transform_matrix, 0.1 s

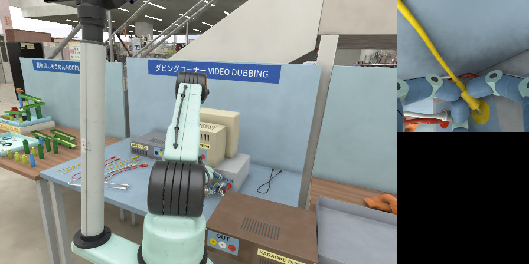R 539 113 25, 47 -38 -80, 88 29 38, 7, tips 0 -11 130, 13 6 132, -9 2 130. Base. Camera -430 -239 622, 87 41 -29, 44 -90 4
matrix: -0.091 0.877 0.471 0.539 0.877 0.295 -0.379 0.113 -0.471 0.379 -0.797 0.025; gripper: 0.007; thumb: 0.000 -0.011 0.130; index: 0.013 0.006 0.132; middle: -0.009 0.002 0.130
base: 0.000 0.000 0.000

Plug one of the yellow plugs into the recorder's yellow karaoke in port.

matrix: -0.143 0.786 0.602 0.539 0.862 0.398 -0.315 0.113 -0.487 0.474 -0.734 0.032; gripper: 0.000; thumb: 0.000 -0.006 0.127; index: 0.000 0.000 0.124; middle: 0.000 0.000 0.124
